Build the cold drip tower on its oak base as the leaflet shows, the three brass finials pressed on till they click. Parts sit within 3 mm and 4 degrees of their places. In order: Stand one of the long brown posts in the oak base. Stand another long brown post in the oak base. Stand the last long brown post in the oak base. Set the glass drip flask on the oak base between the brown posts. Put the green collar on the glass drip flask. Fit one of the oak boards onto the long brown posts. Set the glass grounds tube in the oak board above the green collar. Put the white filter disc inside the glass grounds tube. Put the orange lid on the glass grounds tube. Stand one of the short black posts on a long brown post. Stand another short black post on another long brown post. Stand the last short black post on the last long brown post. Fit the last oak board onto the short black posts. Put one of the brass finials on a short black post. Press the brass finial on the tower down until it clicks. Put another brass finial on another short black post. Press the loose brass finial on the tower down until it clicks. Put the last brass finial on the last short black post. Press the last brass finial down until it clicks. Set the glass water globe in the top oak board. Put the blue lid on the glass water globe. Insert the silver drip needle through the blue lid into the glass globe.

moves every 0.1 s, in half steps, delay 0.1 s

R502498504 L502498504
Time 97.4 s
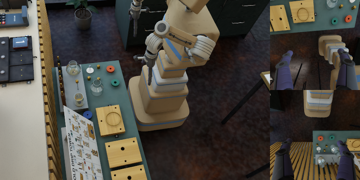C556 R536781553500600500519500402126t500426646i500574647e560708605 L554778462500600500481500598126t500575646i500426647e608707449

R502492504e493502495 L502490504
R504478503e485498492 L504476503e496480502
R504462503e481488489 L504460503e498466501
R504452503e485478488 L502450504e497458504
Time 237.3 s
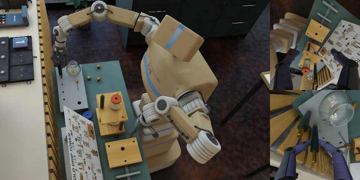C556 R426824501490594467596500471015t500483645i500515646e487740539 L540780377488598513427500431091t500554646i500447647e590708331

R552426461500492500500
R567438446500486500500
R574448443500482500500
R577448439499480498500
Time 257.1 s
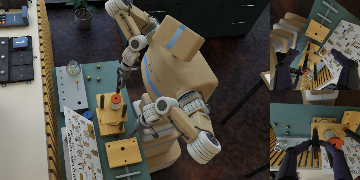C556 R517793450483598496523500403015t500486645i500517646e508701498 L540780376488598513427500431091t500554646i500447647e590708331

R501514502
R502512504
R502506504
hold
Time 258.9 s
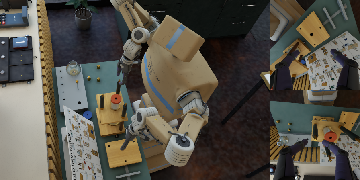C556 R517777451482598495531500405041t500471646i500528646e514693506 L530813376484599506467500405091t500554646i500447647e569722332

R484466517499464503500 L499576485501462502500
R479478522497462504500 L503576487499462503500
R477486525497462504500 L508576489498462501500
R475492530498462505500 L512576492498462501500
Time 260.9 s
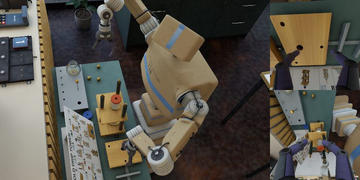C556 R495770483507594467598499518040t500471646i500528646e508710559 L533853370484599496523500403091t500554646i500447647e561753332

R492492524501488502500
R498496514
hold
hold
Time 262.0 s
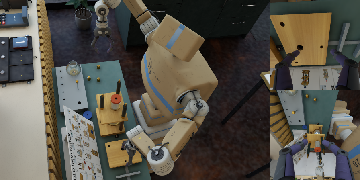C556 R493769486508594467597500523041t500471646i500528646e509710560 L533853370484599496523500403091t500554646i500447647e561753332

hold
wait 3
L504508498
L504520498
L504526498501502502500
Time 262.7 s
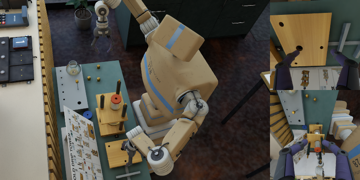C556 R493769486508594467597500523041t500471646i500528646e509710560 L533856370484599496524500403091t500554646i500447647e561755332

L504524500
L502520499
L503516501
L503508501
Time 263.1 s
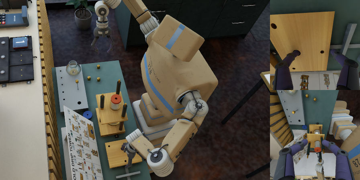C556 R493769486508594467597500523041t500471646i500528646e509710560 L534861370483598496523500403091t500554646i500447647e562759332

hold
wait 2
L500498500
hold
hold
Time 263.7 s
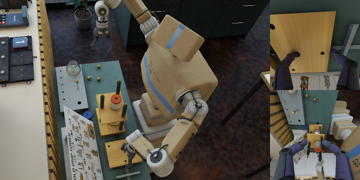C556 R493769486508594467597500523041t500471646i500528646e509710560 L533861370483598496523500403091t500554646i500447647e562759332

L503498501
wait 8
L502498499
hold
hold
hold
Lt500493500i500504499
hold
Lt500495500i500504500
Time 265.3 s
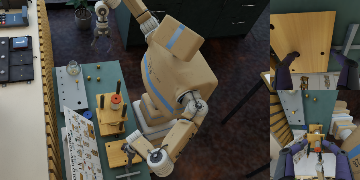C556 R493769486508594467597500523041t500471646i500528646e509710560 L534861370483598496523500403085t500550646i500449647e562759332

Lt500503500i500505500
Lt500499500i500508500
Lt500488500i500522499
Lt500477498i500535495
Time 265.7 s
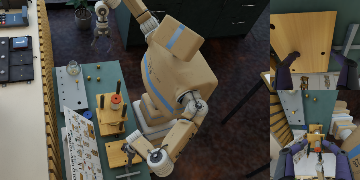C556 R493769486508594467597500523041t500471646i500528646e509710560 L534861370483598496523500403079t500549646i500454647e562759332

Lt500474497i500537493
L502490499t500472496i500539491
L500478500
L501454502t500472496
L501426502e500446496
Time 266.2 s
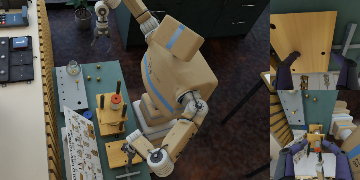C556 R493769486508594467597500523041t500471646i500528646e509710560 L533859370483598496523500403077t500548646i500454647e562756331

L499406503500504500500e500426496
L498394501500512500500
L496392500500520500500
L494388501499528498500
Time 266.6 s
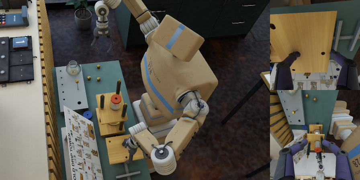C556 R493769486508594467597500523041t500471646i500528646e509710561 L533838370482598497516500401077t500548646i500454647e565740330

L491392500499534498500
L487394500502536499500
L482392500502538499500e535438503
L479392502500538500500e526440512
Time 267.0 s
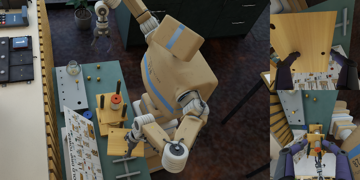C556 R493769486508594467597500523041t500471646i500528646e509710560 L530815370482598502491500400077t500548646i500454647e573726329

L472394503500536500500e519446515
R503496501 L465396502502536499500e513442525
L460402500500536500500e504440534
L453412501500534500500e491450536
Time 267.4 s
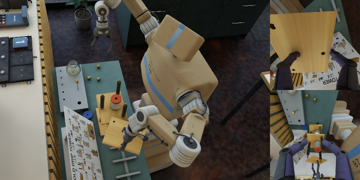C556 R494769486508594467597500523041t500471646i500528646e509710560 L523793370484598506464500407077t500548646i500454647e576713333

L450428503500532500500e477464539
L445442503500528500500e472462547
L440452501500526500500e467464555
L436464498499526503500e457478553
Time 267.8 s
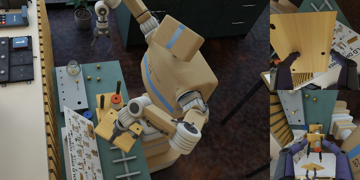C556 R493769486508594467597500523041t500471646i500528646e509710560 L511779370486599510444501417077t500548646i500454647e571704343

L439474513499526503500e451488554
L449480537500526500500
L467482564500528500500
L483480587499532503500
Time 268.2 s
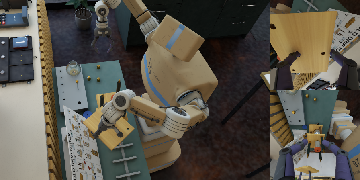C556 R493769486508594467597500523041t500471646i500528646e509710560 L499774376489599513428501431077t500548646i500454647e561702356

L495480601499536503500
L502484606500538500500
L507488604502536499500
L509494603503536501500
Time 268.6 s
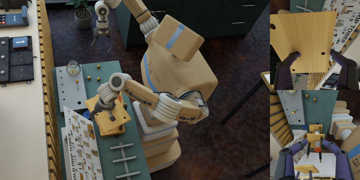C556 R494769486508594467597500523041t500471646i500528646e509710560 L497771398492599514412500453077t500548646i500454647e556700368

L513498601503532501500
L517502597502526499500
L517510583502518499500
L515520562500510500500
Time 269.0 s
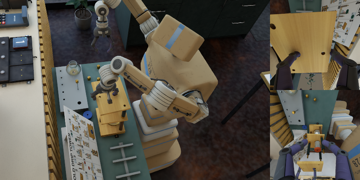C556 R493769486508594467597500523041t500471646i500528646e509710560 L500772420496599516403500474077t500548646i500454647e552700379

L512522537
L506522517
L504514503
L504504500
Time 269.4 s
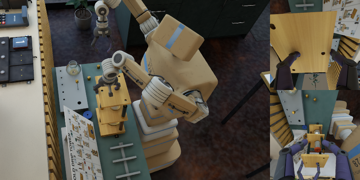C556 R493769486508594467597500523041t500471646i500528646e509710560 L501777428496599516403500477077t500548646i500454647e549703381

hold
L504496498502502499500
hold
hold
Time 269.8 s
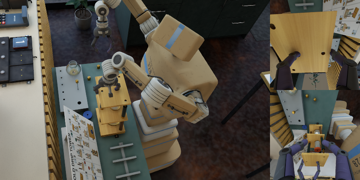C556 R493769486508594467597500523041t500471646i500528646e509710560 L501778428496599517403500477077t500548646i500454647e549703381

hold
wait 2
L505496497
hold
L505496497
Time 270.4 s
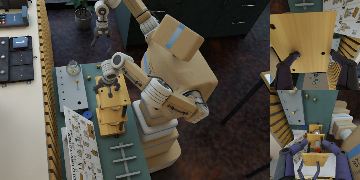C556 R493769486508594467597500523041t500471646i500528646e509710560 L501778427497599517403500477077t500548646i500454647e549703381

hold
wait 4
L505502497
L505506497
L505506497
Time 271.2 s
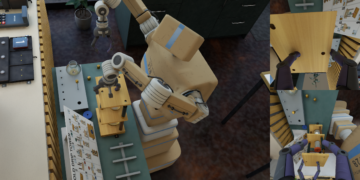C556 R493769486508594467597500523041t500471646i500528646e509710560 L502778427497599517403501477077t500548646i500454647e549703380

L505506497
L505506497
L506504499
L504506500
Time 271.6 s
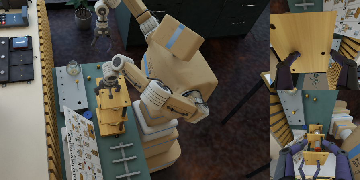C556 R493769486508594467597500523041t500471646i500528646e509710560 L502780427497599517403500477077t500548646i500454647e549704379

L504508498502498499500e498502501
hold
L504498498500500500500
hold
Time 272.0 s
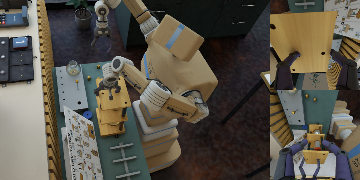C556 R493769486508594467597500523041t500471646i500528646e509710560 L502782427497598517403501477077t500548646i500454647e549704379

hold
hold
L504506498
L504518498
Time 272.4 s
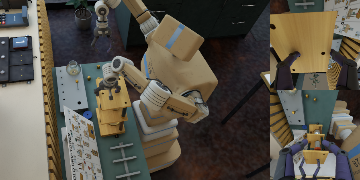C556 R493769486508594467597500523041t500471646i500528646e509710560 L502783427497598517403501477077t500548646i500454647e548705379

L504524498
L504520498
L504510500
hold
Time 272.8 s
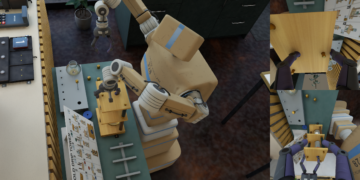C556 R493769486508594467597500523041t500471646i500528646e509710560 L502787427497598517403501477077t500548646i500454646e547707378

L504500498
hold
hold
R501510502 L504502498t500479498i500530495
R498528505 Lt500493500i500511500
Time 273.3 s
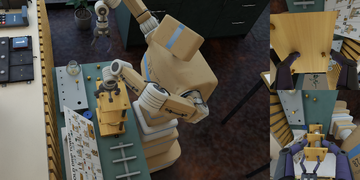C556 R493770487508594467597500523040t500471646i500528646e509711561 L502788427497598517403501477077t500548646i500454646e547707378

R497552513500502500500 Lt500501500i500499500
R494574519500504500500 L504498498t500503500i500497500
R491590522503510501500e488540517 L502488499t500505500i500495500
R491596522505518502500 L504474498t500505500i500494500
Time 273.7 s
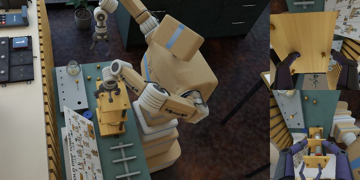C556 R491786491507594468598499520040t500471646i500528646e506719564 L502787427497598517403501477084t500552646i500451647e547707378

R493598521508524503500 L509456487t500503500
R495596521508524503500 L513448473t500501500i500498500
R493598521508524503500 L522448446504500503500t500499500
R493600521507524501500e481542494 L531452424509500504500
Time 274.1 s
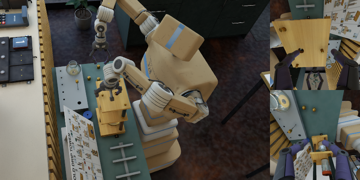C556 R489809496501596473600499502040t500471646i500528646e502729565 L504777421496598518403500477091t500554646i500447647e553701372

R495600521507526501500e481544494 L535458409515500504500
R496600522508526503500e480548492 L535462404520500504500
R497600526508524503500e483562493 L534468402520500504500
R498600528507524501500 L533470401520500504500
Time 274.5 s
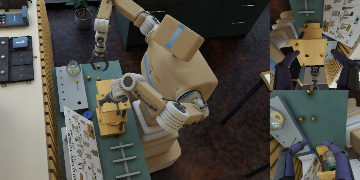C556 R487832501497598479599499484040t500471646i500528646e498740564 L511769400492595531403499476090t500554646i500447647e567702349

R499590525506522499500 L535472404520500504500
R498582523504516500500e496556496 L536472403520500504500
R500562518503510501500 L536474408518500504500
R501536511 L532476421515500504500
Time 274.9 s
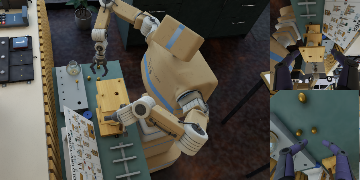C556 R487850506496598483596499472040t500471646i500528646e497751563 L518763380488588545403499476090t500554646i500447647e583707335

R501516506 L526480444
R502502504501500502500 L515486468
L507494487
hold
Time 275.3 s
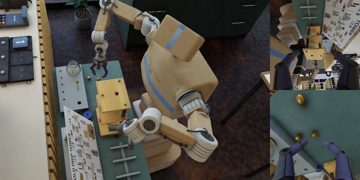C556 R487852507495598483596500472040t500471646i500528646e497752563 L521760372488587549403500476090t500554646i500447647e587707333

L503498501500500500500
hold
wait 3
L501498502
L499498503
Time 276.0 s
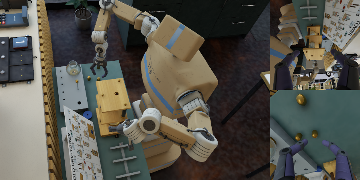C556 R487852507495598483596500472040t500471646i500528646e497752563 L521760372488587549403500476090t500554646i500447647e587707333

hold
hold
hold
R502508499
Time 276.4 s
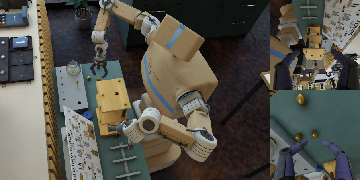C556 R487852507495598483596500472040t500471646i500528646e497752563 L521760372488587549403500476090t500554646i500447647e587707333

R502520499
R501534502
R501542502
R503538501
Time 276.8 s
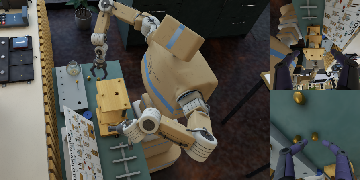C556 R487859507495599483596500472040t500471646i500528646e496756561 L521760372488587548403500476090t500554646i500447647e587707333

R503526501
R501510502
hold
hold
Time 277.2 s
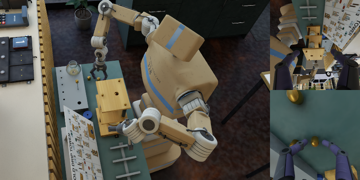C556 R487863507495598483596500472040t500471646i500528646e496759561 L521760372488587549403500476090t500554646i500447647e587707333

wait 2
R502498499t500504500i500496500
hold
Rt500504500i500496500
Rt500504500i500496500
Rt500504500i500496500
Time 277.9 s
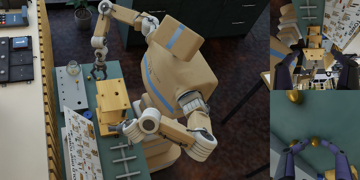C556 R487863507495598483596500472032t500476646i500524646e496759561 L521760372488587549403500476090t500554646i500447647e587707333

Rt500504500i500496500
Rt500504500i500496500
Rt500504500i500496500
Rt500504500i500496500
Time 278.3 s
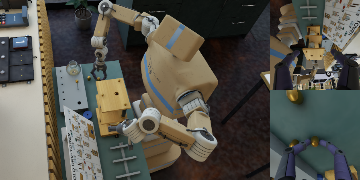C556 R487863507495598483596500472023t500480646i500520646e496759561 L521760372488587549403500476090t500554646i500447647e587707333

Rt500499500i500501500
Rt500506498i500490497
Rt500514494i500480491
Rt500519492i500473487
hold
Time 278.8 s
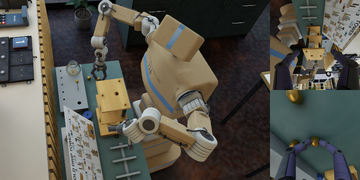C556 R487863507495598483596500472018t500482645i500517646e496759561 L521760372488587549403500476090t500554646i500447647e587707333

R502488499t500518492i500474488
R502476499
R503454501
R502426499
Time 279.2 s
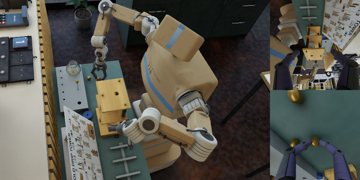C556 R487860507495598483596500472018t500483645i500517645e497756562 L521760372488587549403500476090t500554646i500447647e587707333

R503404496
R503392492e504442507 Le496500502
R501392488e502438499
R501392484
